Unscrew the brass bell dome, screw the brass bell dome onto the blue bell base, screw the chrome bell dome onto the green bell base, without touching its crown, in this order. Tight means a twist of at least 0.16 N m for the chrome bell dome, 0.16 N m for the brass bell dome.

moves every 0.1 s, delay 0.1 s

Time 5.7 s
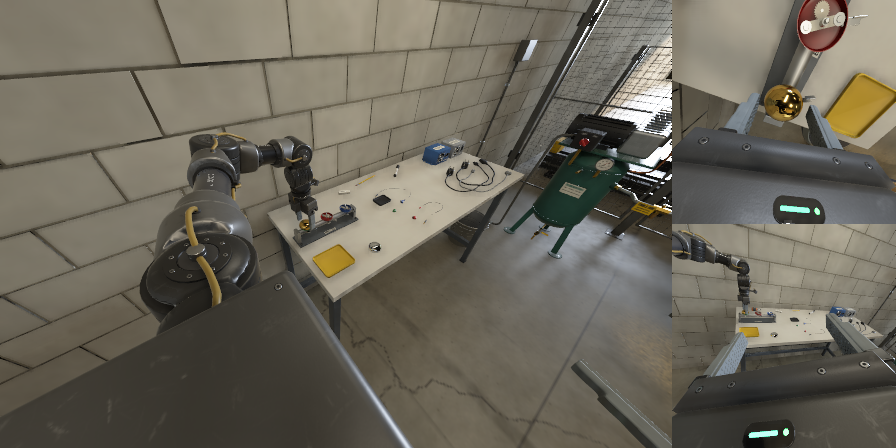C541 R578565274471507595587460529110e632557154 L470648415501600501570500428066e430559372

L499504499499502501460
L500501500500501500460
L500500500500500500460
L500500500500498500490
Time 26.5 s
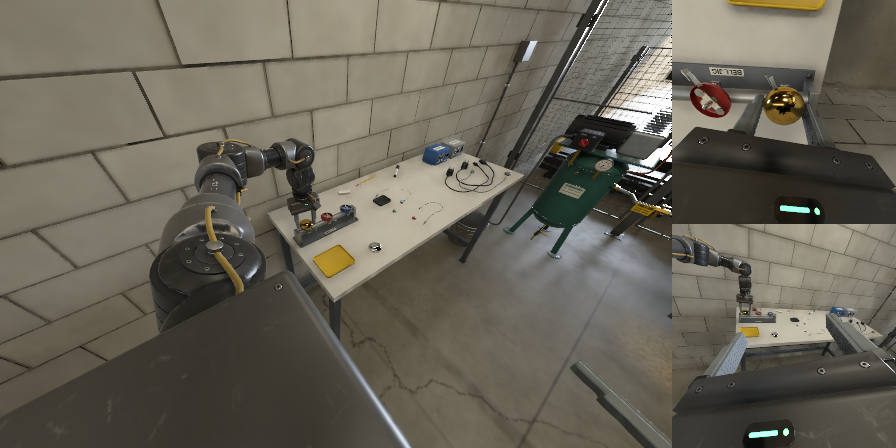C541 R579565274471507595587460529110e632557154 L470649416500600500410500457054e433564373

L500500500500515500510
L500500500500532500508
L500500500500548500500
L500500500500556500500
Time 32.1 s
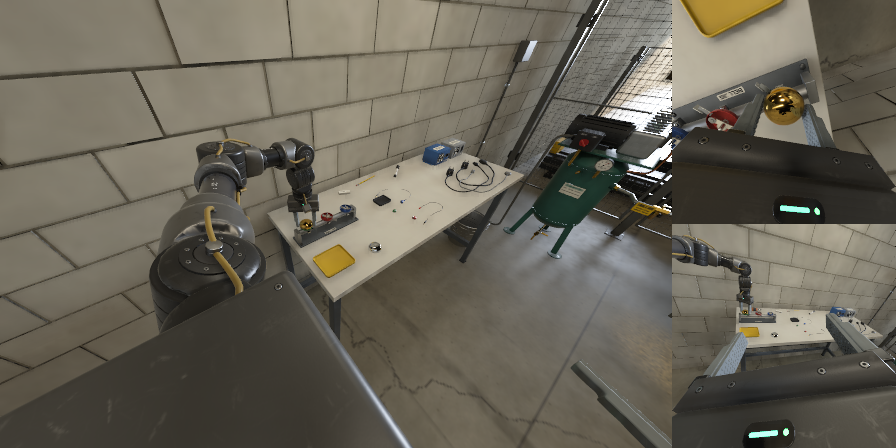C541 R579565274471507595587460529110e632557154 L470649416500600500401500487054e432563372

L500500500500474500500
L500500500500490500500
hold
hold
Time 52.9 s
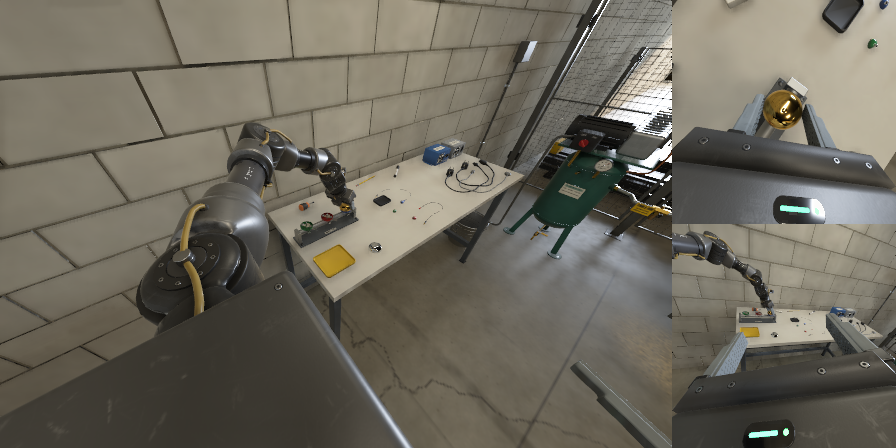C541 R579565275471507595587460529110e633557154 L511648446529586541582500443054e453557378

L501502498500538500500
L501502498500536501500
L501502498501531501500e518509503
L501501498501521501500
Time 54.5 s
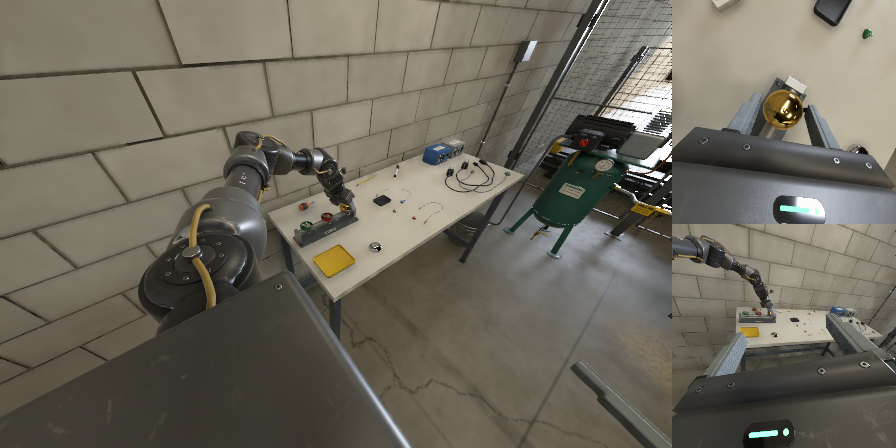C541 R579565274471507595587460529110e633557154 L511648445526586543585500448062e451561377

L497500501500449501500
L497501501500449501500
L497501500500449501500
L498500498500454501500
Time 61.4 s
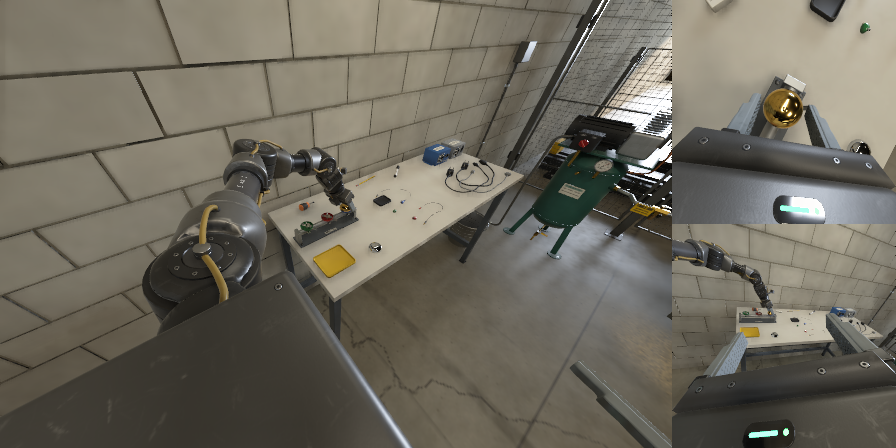C541 R579565275471507595587460529110e633557154 L511648445527587541584499446062e451564377

L497500502500436501500e569507502
L497500500500441501500
L498500498500451501500
L498500497500472501489
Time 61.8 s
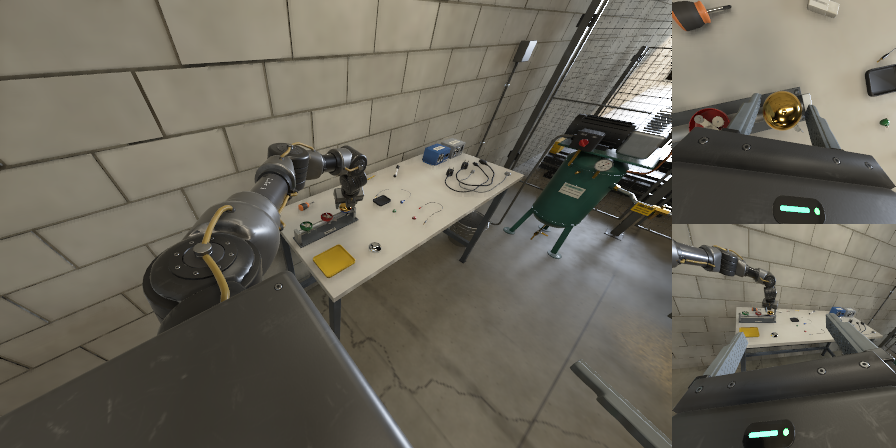C541 R578566275471507595587460529110e632557154 L509648446487587548596499528062e473567378

L499500499500502501500
L499500501500529501500
L501499502500549500495
L502500501500559500500
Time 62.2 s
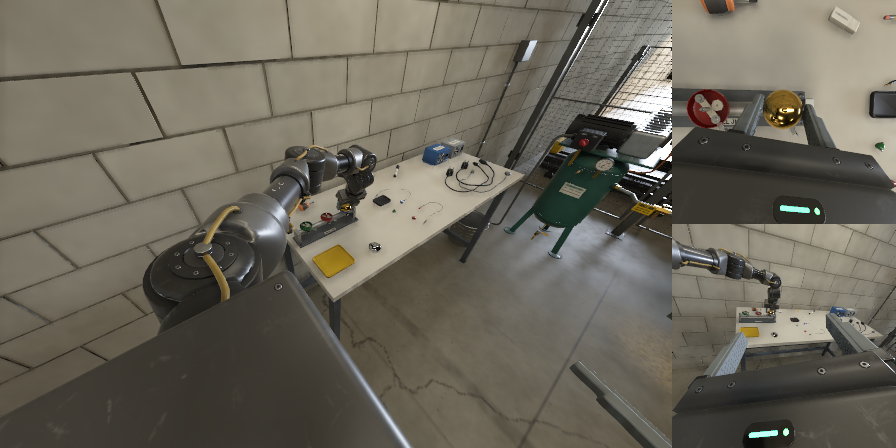C541 R578566275471507595587460529110e632557154 L509648446483586547594500534054e476568377

L503500500500563500500
L503500499500564501500
L503500498500564501500
L502500497501562501500
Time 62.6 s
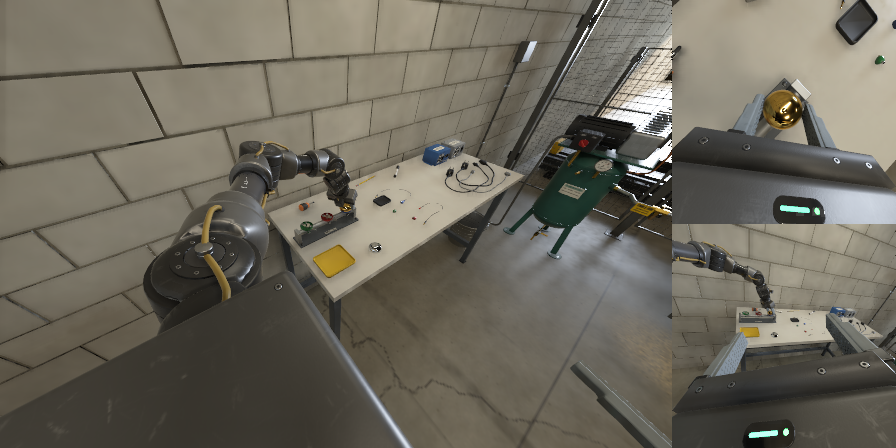C541 R579565274471507595587460529110e633557154 L511648446524587544588499453054e451565377

L502500497501555500500
L501500498501538500510
L500500499501505501508
L500500501500473501500
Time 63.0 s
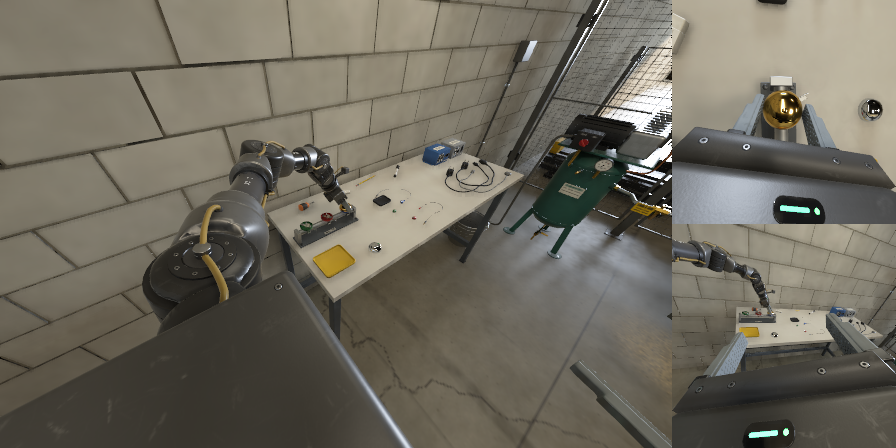C541 R579566274471507595587460529110e632557154 L511648444548586517535499406054e454565377

L499500502500451500500e481499498
L497499503501441500500
L497499503501436500500
L498499502500436500500
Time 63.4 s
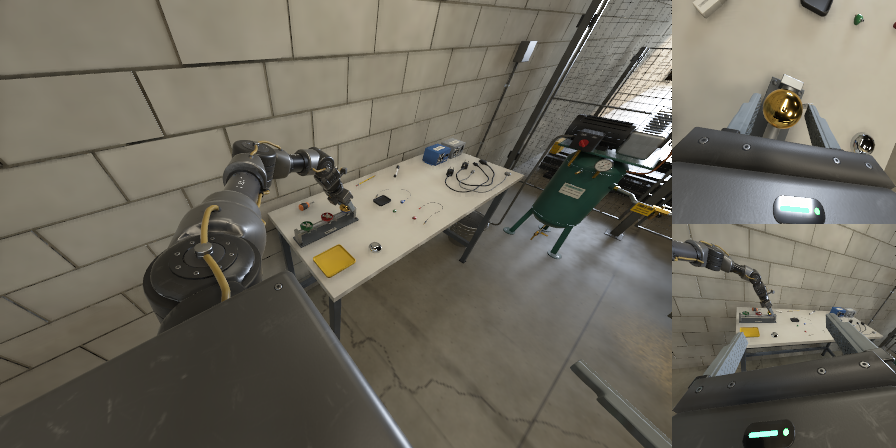C541 R579565275471507595587460529110e633557154 L511648445531587539579500439062e449565377

L498500502500436500500
L497500500500439501500
L497500499500447501500
L497500498500460502489
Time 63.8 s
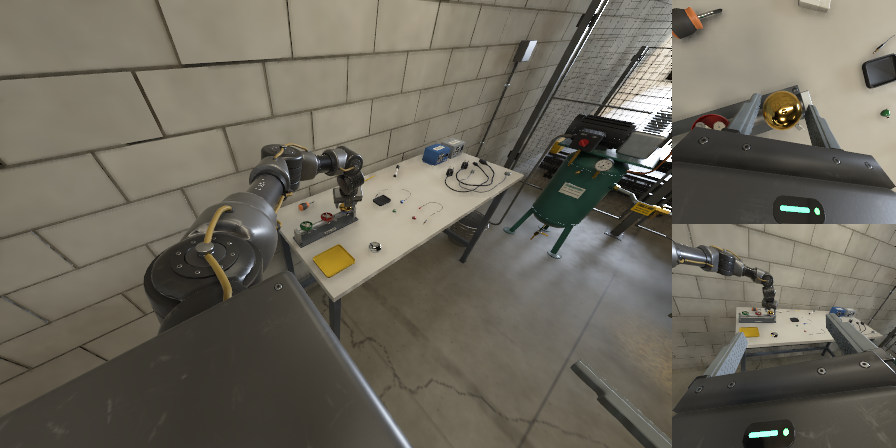C541 R578565275471507595587460529110e632557154 L510648446491587549598499521062e469568378

L498500498500489501500
L500499499500519501500
L501499501500543500500
L502499501499555500500
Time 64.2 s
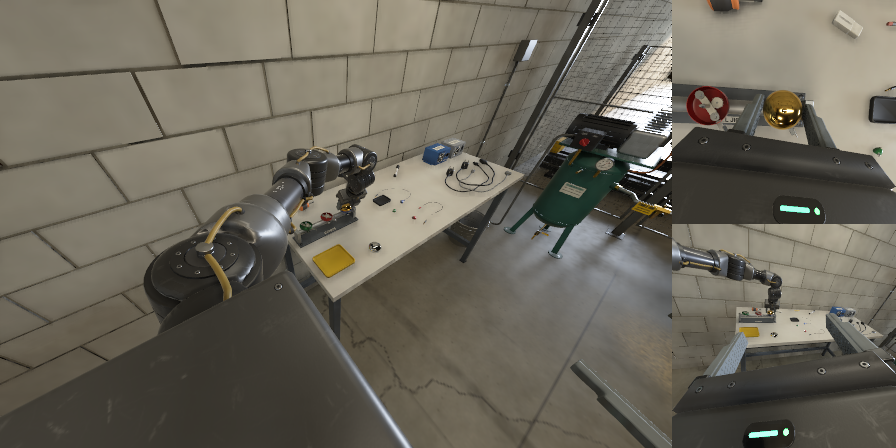C541 R578565275471507595587460529110e632557154 L509648446480586546592500540054e477569377

L503500500500562500495
L503500499500564501500
L503500498500565501500
L502500497500565501500
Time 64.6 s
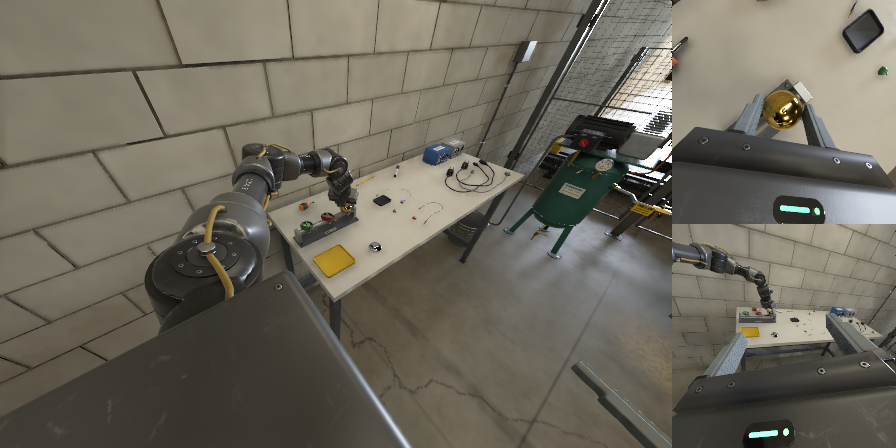C541 R579565274471507595587460529110e633557154 L511648446520586546592499462054e452567377

L502500497501558500500
L501500497501549500500
L501500498501532501500
L501500499501514501500
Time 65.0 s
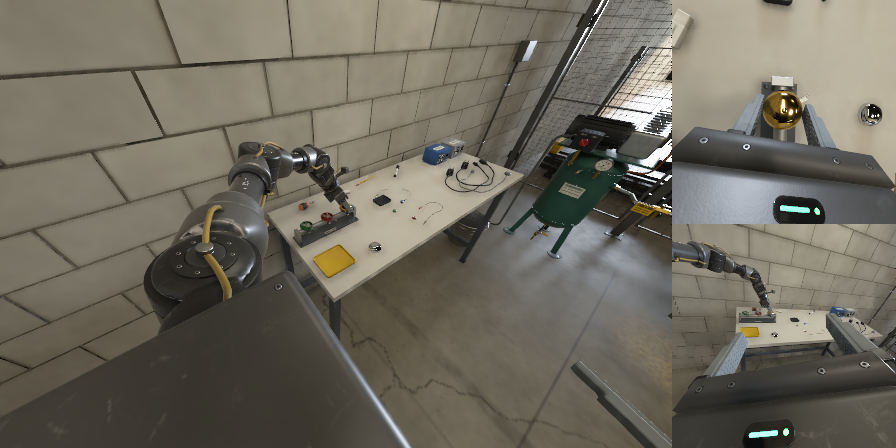C541 R579565274471507595587460529110e633557154 L511648444547586518537499407054e454566377

hold
hold
L500500499
hold
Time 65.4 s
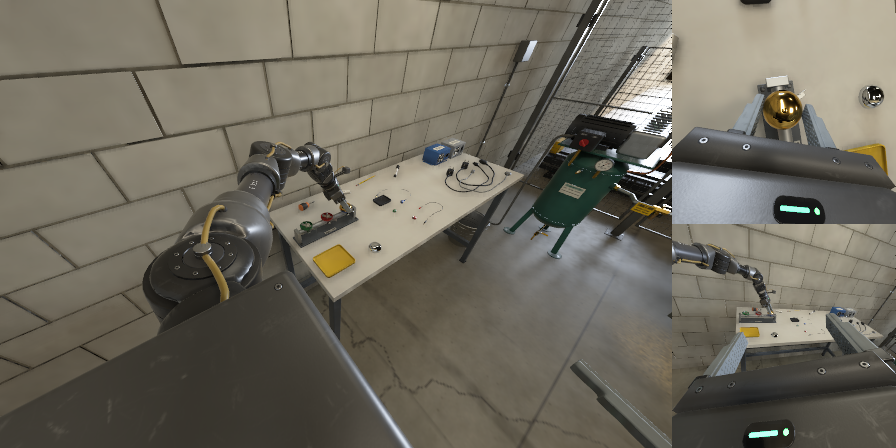C541 R578565275471507595587460529110e633557154 L512648445549586513525500403054e458566378

hold
L500500500500484500510e482496499
L499500501500466500508
L498500502500451500500
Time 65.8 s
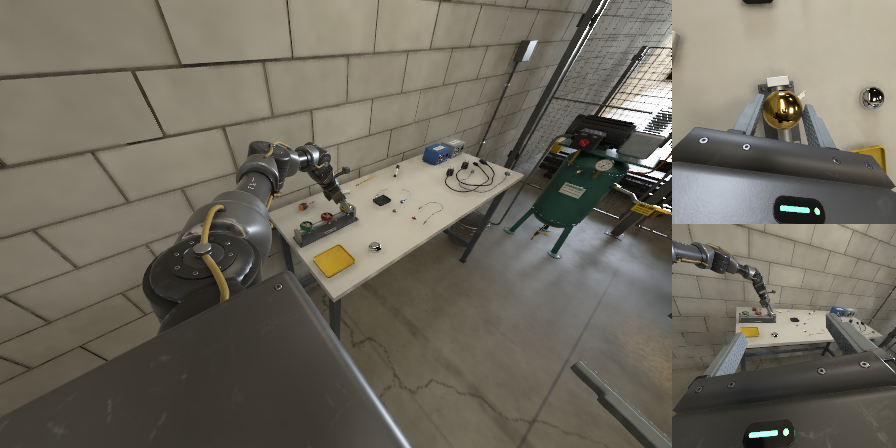C541 R578565274471507595587460529110e632557154 L511648445547587516532500405054e455566378

L497499503499442500500
L498499503500438499500
L498499502501436500500
L498499501500436500500
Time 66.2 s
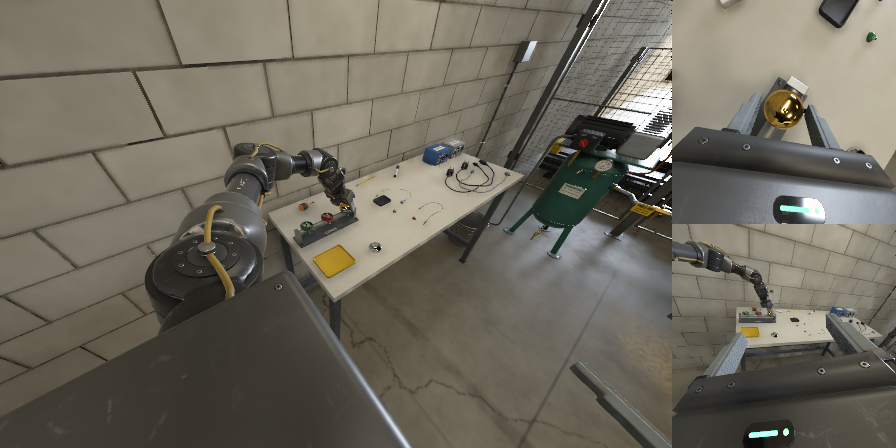C541 R579566274471507595587460529110e633558154 L511648445524587544589499453062e451567377

L497499500500438500500
L497500499500445501500
L498501498500456502489e579504490
L499500498500482501500
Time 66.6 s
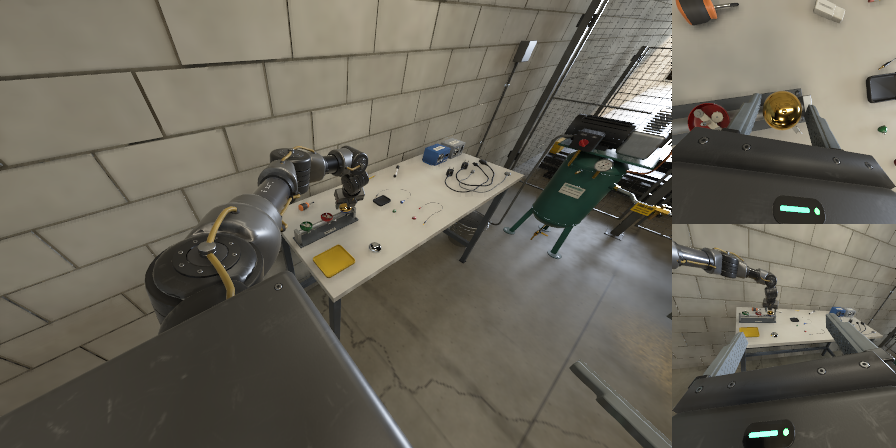C541 R578566275471507595587460529110e632557154 L509648446484587547594499534062e474570377

L500498499500511501500
L501498501500535500500
L501499501500550500500
L502499501500559500495e429489501
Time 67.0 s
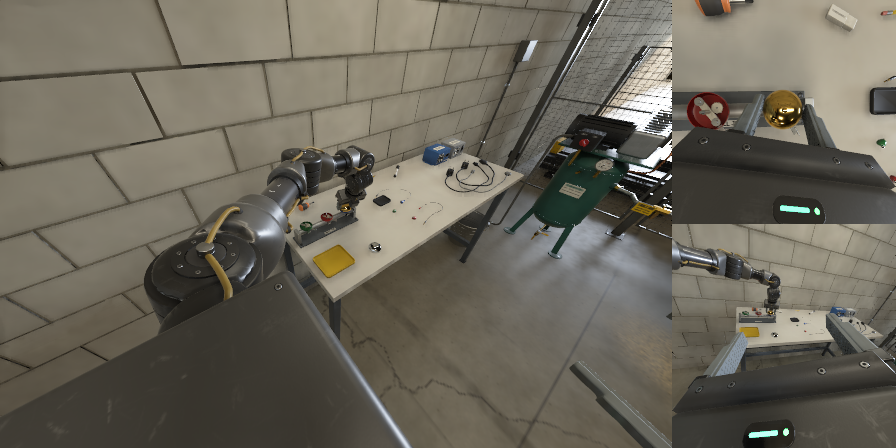C541 R578566274471507595587460529110e632558154 L509648446485586548595500530054e474569377

L503500499500564501500
L503500498500564501500
L503500498500564501500
L502500497500561501500
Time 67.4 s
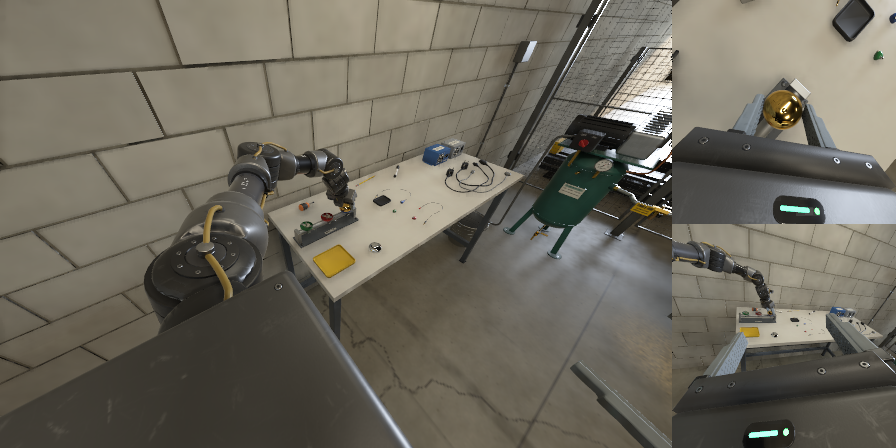C541 R579565274471507595587460529110e633557154 L511648446526587543586499449054e450566377

L502500497501554500500
L501500498501531500510
L501500500501497500508
L500500501500467501500
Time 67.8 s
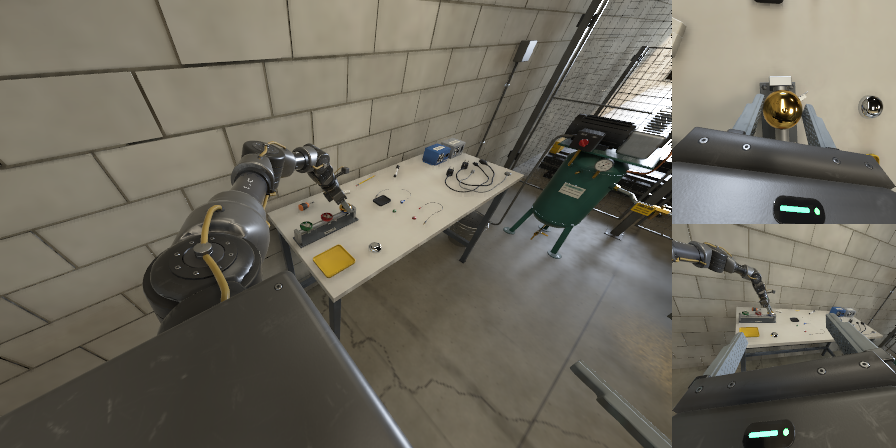C541 R578566274471507595587460529110e632557154 L511648444548586516534499406054e454566377

L498500502500448501500e484497498
L497499503501440500500
L497499503501437500500
L498499502500436500500
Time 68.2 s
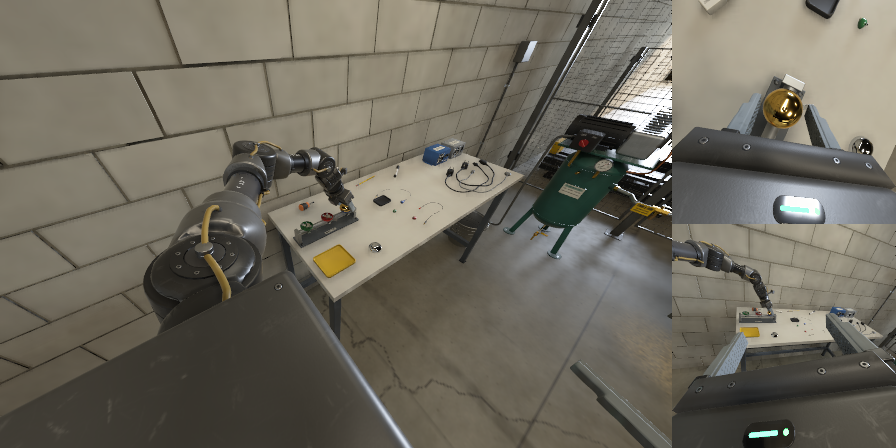C541 R579565274471507595587460529110e633557154 L511648445529587540582500442062e450565377

L497499502500436500500
L497500500500440501500
L497500499500449501500
L498500497500465501489
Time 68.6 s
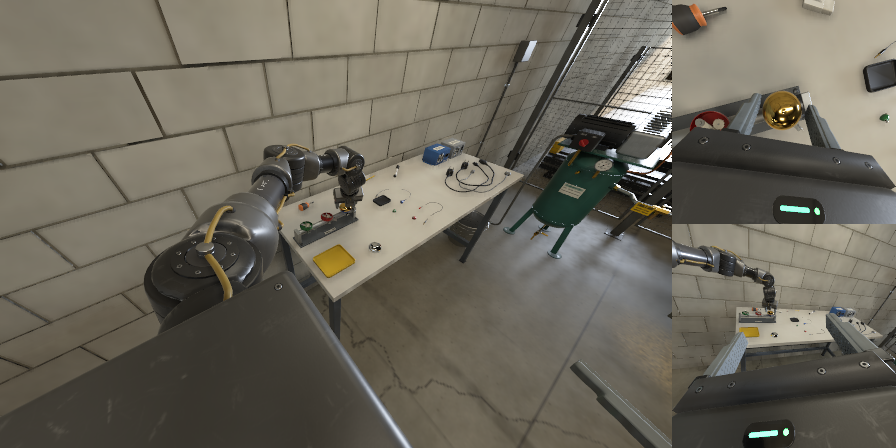C541 R578565275471507595587460529110e632557154 L509648446489587549597499525062e471569378

L499500498500495501500e514497499
L500499500500521501500
L501499501500542500495
L501500501500554500500
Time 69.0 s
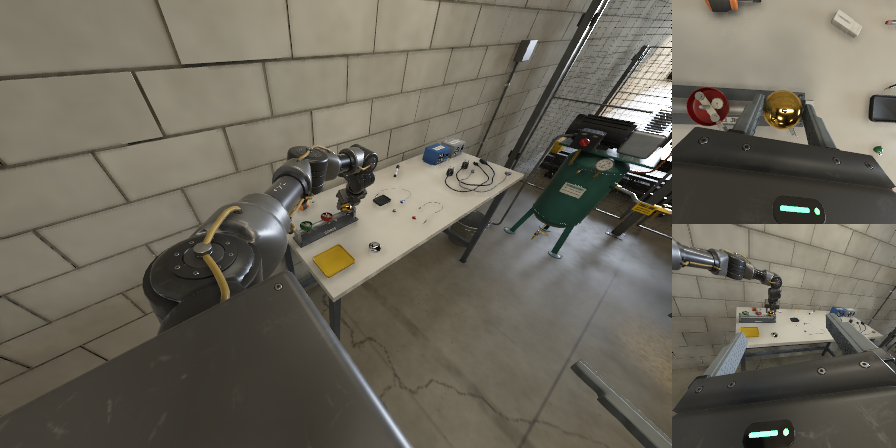C541 R578565275471507595587460529110e632557154 L509648446481586547592500539054e478568377

L502500500500561501500
L503500499500564501500
L503500498500565501500
L503500497500564501500
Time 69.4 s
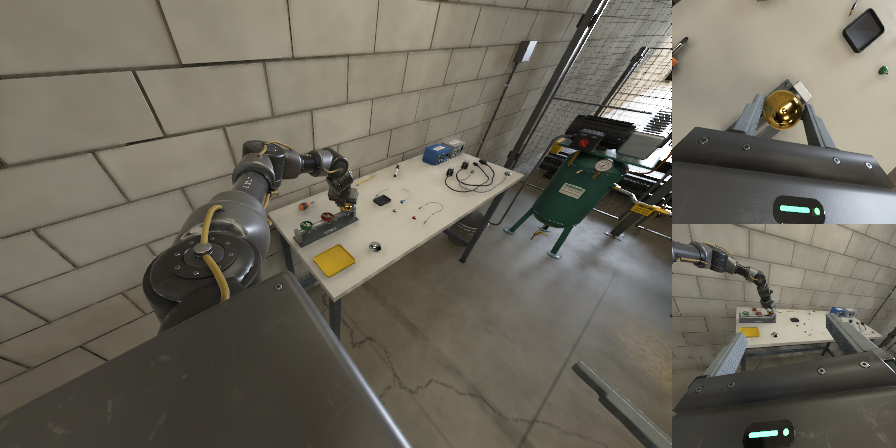C541 R579565274471507595587460529110e633557154 L511648446520587546592500461054e452565378

L502500497500558500500
L501500497501548500510
L501500499501518500508
L500500500501484501500
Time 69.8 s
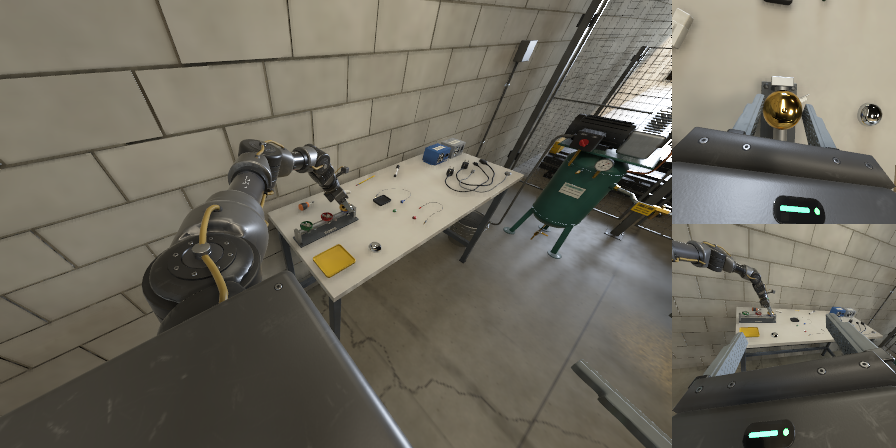C541 R579565274471507595587460529110e633557154 L511648444547586518537499407054e453565377

L499500502500457501500e479497496
L496498503500444500500
L497499503501438500500
L497500502501436500500
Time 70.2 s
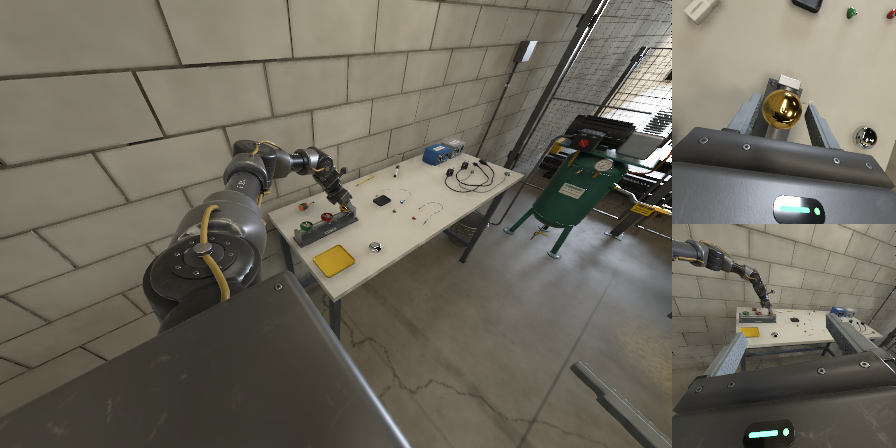C541 R579565275471507595587460529110e633558154 L511648445534587536573499432062e449565377

L498500502500436501500
L497500501500437501500
L497500499500444501500
L497500498500452501489
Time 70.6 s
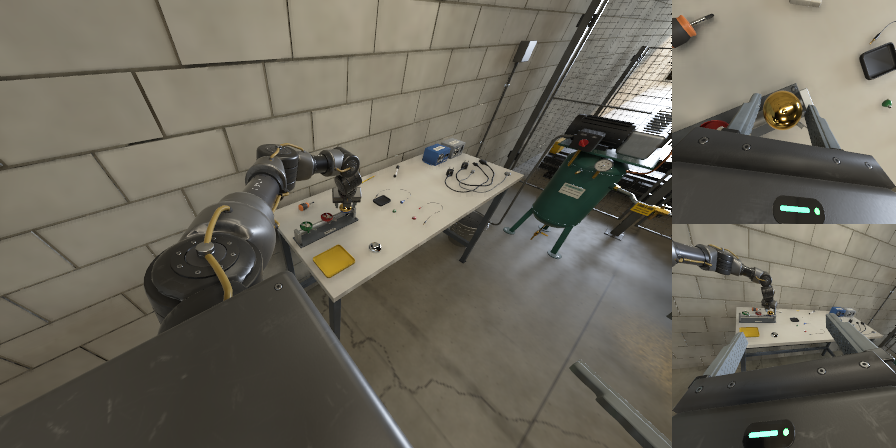C541 R578566275471507595587460529110e632558154 L510648446494587549599499513062e466568378

L498499498500477501500
L500499499500508501500
L499500501500534501500
L500501500499551500500
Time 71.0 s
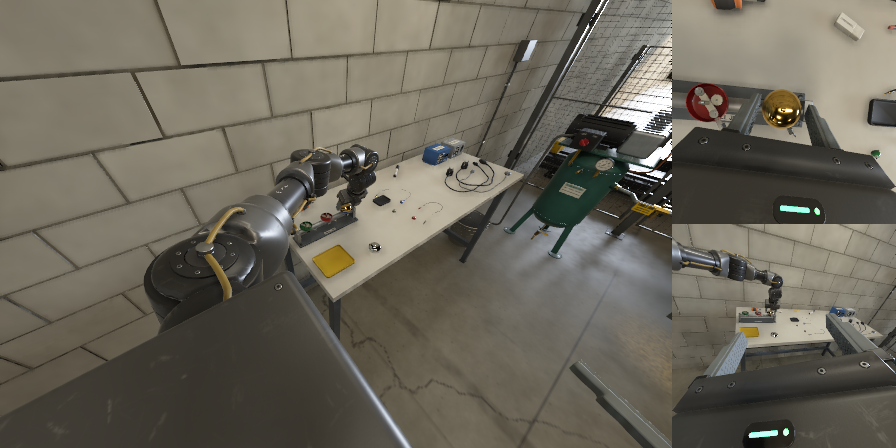C541 R578566275471507595587460529110e631558154 L509648446478586545590500544062e480570376

L501501499499560499500
L503500498499564499500
L503500498500565500500
L503500497500564500500
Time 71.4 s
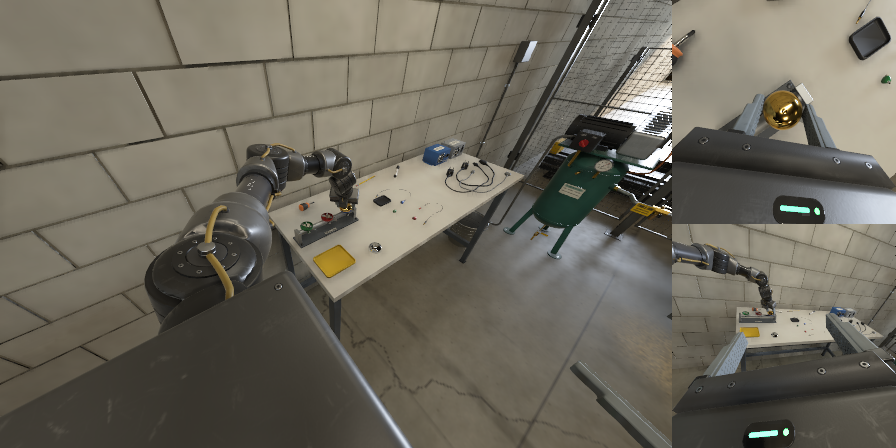C541 R579566274471507595587460529110e633558154 L511648446515587547595500469054e454567377

L502500497500561500495
L502500497500553500500
L501499498501539500500
L501499499501520500500
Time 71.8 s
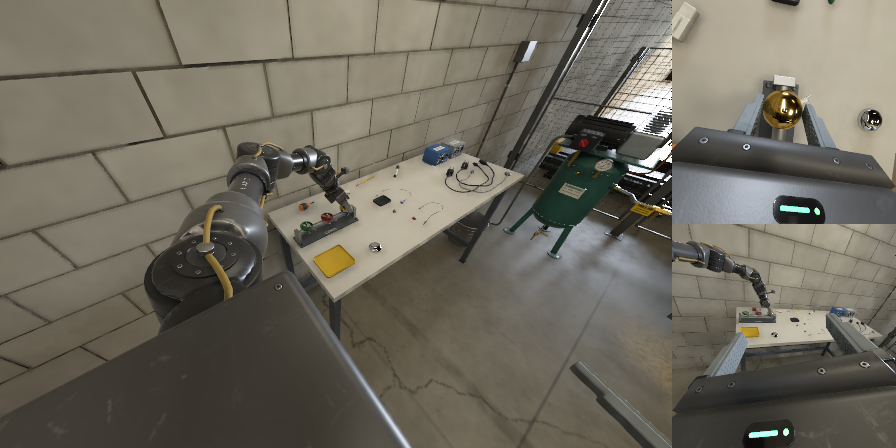C541 R579566274471507595587460529110e633558154 L511648445546587520542499409054e453566377

L501499499501507500500
hold
hold
L500500500500484500510e481496499
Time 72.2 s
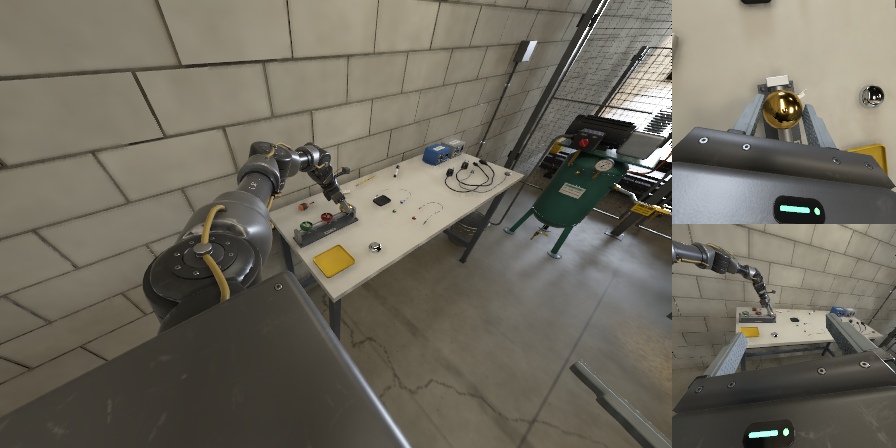C541 R578566274471507595587460529110e632558154 L511648444549586513526500403054e458567378

L499500501500466500509
L499500502500451500500
L497499503500442500500
L498499503500437500500
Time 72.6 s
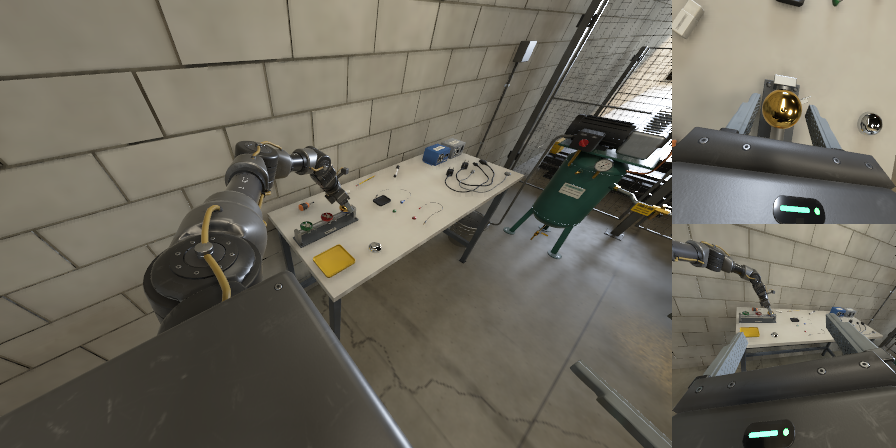C541 R579565275471507595587460529110e633557154 L511648445539587530561500421063e449566377

L498499502500436500500
L498499501500436500500
L497499500501438500500
L497500499500445501500
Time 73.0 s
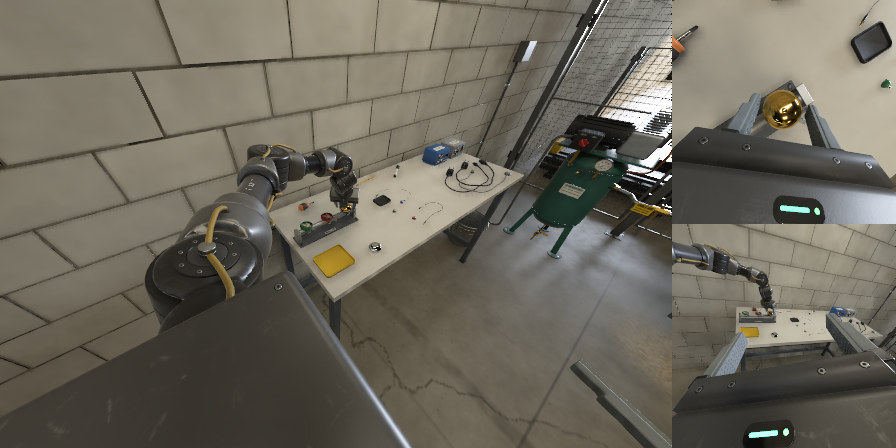C541 R578565275471507595587460529110e632557154 L510648446503587550600499495063e460568378

L498501498500456501488e577504490
L499500498500482501500
L500498499500511501500
L501498501500535500500
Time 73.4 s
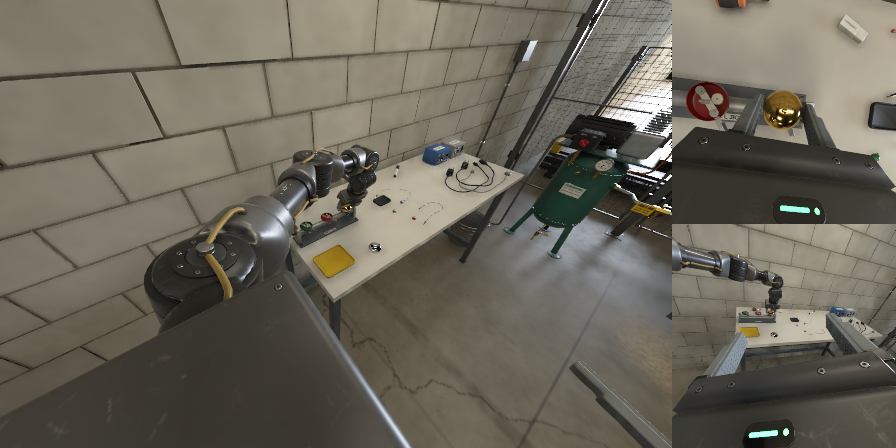C541 R578566274471507595587460529110e632558154 L509649445475586544586500551054e484570375

L501498501500551500500
L502499500500560500495
L503500499500563501500
L503500498500564501500
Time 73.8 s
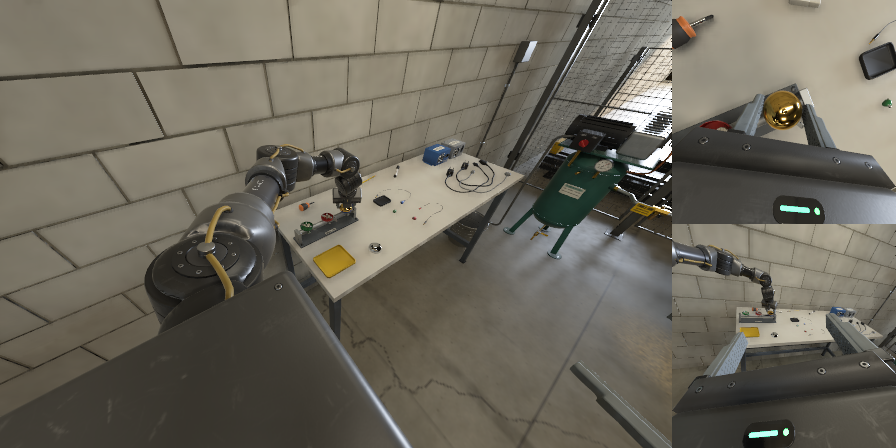C541 R579566274471507595587460529110e633558154 L510649446505586550600499491054e459568378

L503500497500565501500e481493498
L502500497500561501500
L501500497500553501500
L501500498501531500510
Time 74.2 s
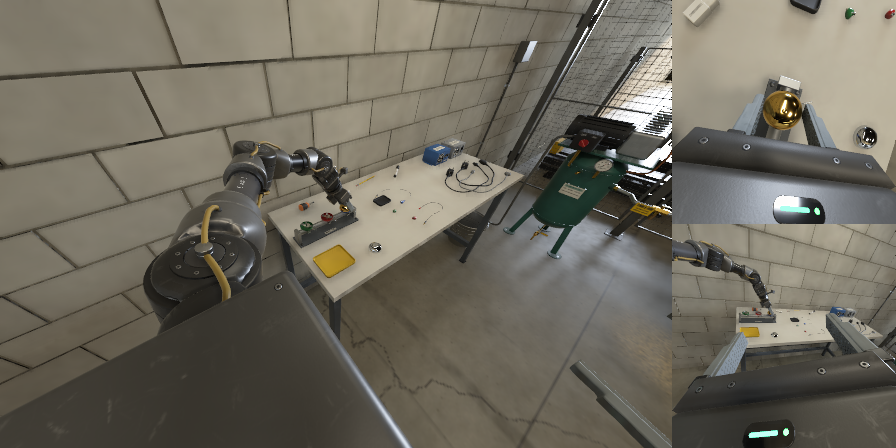C541 R579565274471507595587460529110e633557154 L512648445542586528557499418054e450565377

L500500500501497500508
L499500501501467501500
L497499502500448501500
L497498503500439500500
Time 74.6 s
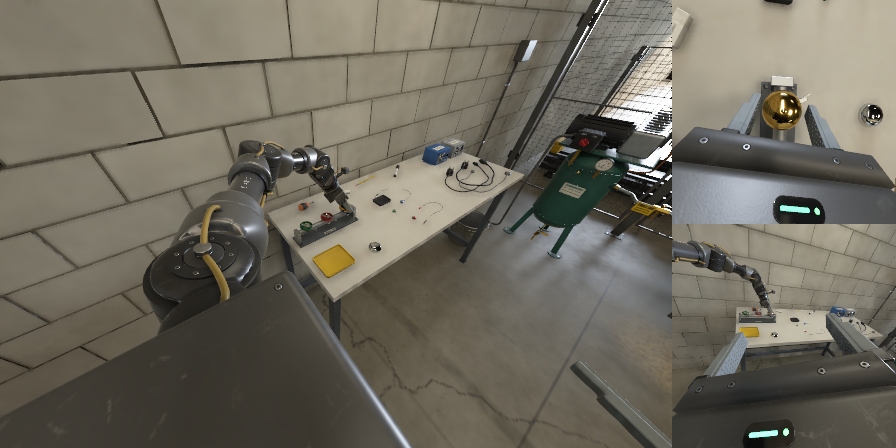C541 R578565275471507595587460530110e632557154 L511648445543587525551500414062e450565377

L498499503501436500500
L498500502501436501500e545503505
L498500501500436501500
L497499501500440500500
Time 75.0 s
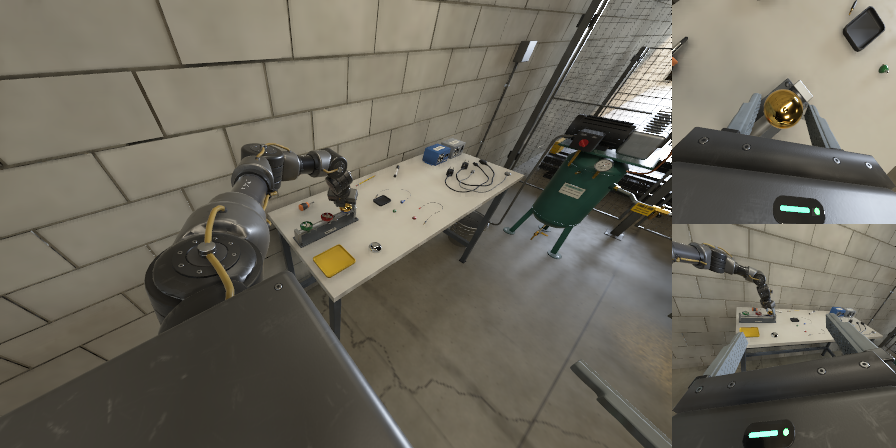C541 R579565275471507595587460529110e633557154 L510648445509587549598499482062e456567378

L497500499500449501500
L497500498500465501489
L500499498500494501500
L500499500500521501500e468491506
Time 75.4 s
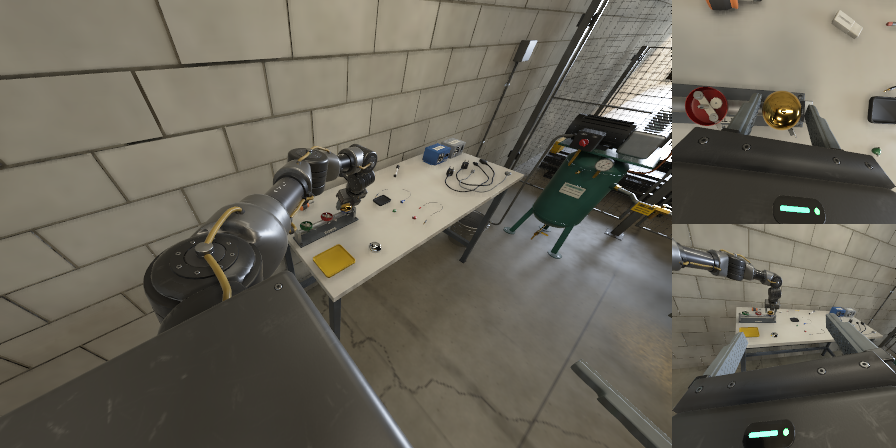C541 R578565274471507595587460529110e632557154 L509648446476587544587499549062e483570376

L501499501500542500500
L502499501500555500500
L503500500500562500495
L503500499500563501500
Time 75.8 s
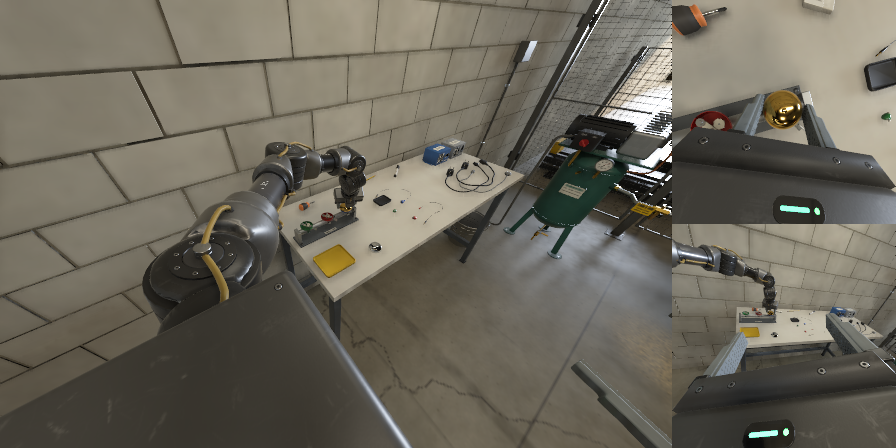C541 R579565274471507595587460529110e633557154 L510648446499587550600499503054e464566378

L503500498500564501500
L503500497500564501500
L502500497501558500500
L501500497501548500510
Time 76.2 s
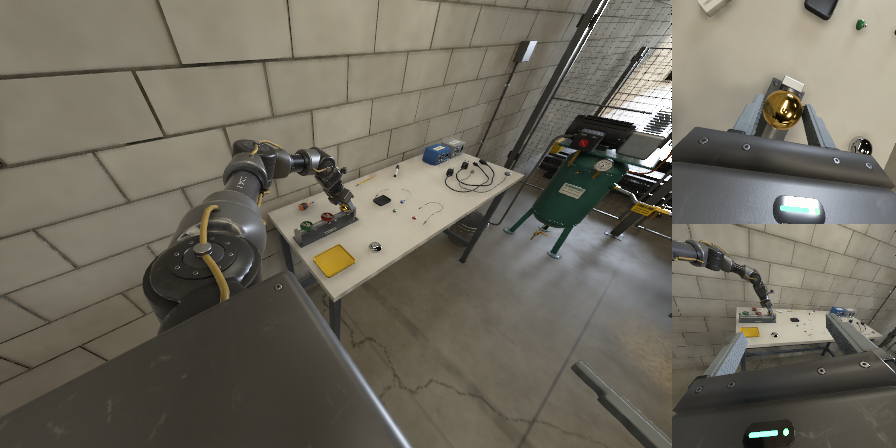C541 R579565274471507595587460529110e633557154 L511648445538587533567499425054e449565377

L501500499501519500508
L500500501501485501500
L498499501500457501500
L496498502500443500500e487499498
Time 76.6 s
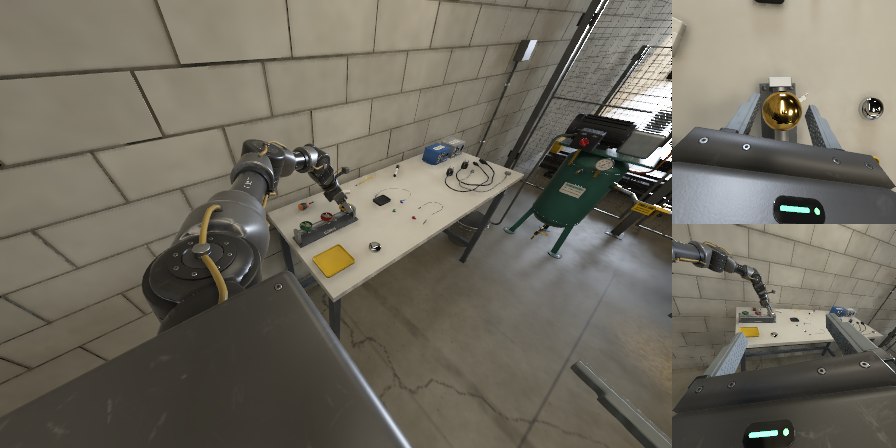C541 R578565274471507595587460529110e632557154 L511648445545587521543500410062e452565377

L497498503501438500500e508499501
L498499503501436500500
L499500502500437500500
L497501501500436501500
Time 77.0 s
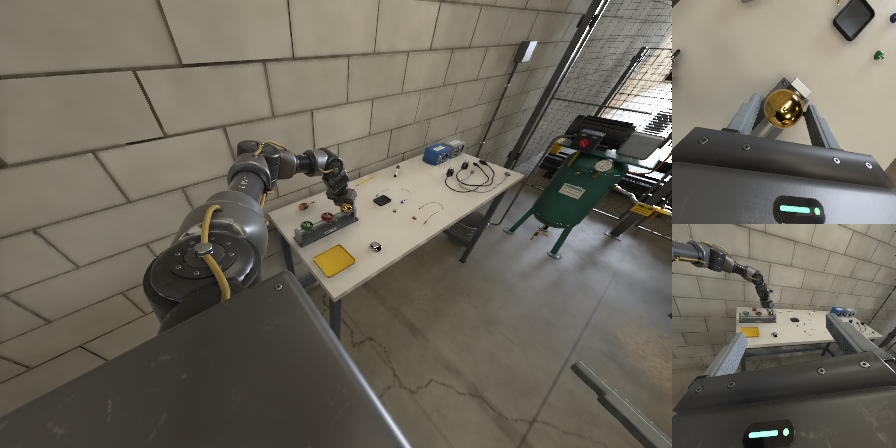C541 R579565275471507595587460529110e633557154 L510648446516587547595499469062e454565378

L497500500500443501500
L498500498500453501489
L498500498500477501500
L500499498500508501500
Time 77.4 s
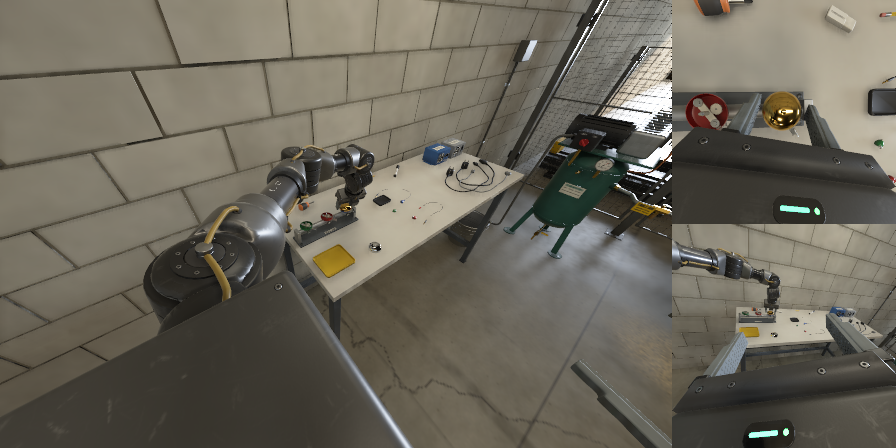C541 R578565274471507595587460529110e632557154 L509648446478587545589499545062e481569376

L499499501500534501500
L501499501500551500500
L502499501500560500500
L503500499500564500495
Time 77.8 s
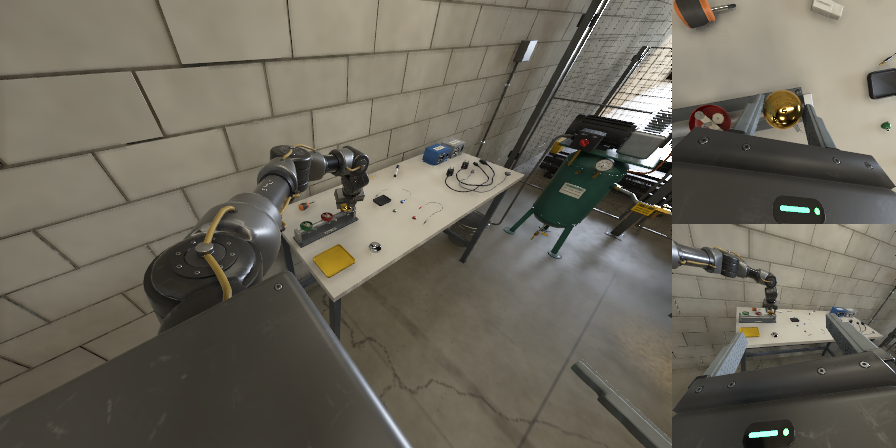C541 R579565274471507595587460529110e633557154 L510648446494586550599500513054e467568378

L503500498500565501500
L503500498500564501500
L502500497500561501500
L502500497500554500500
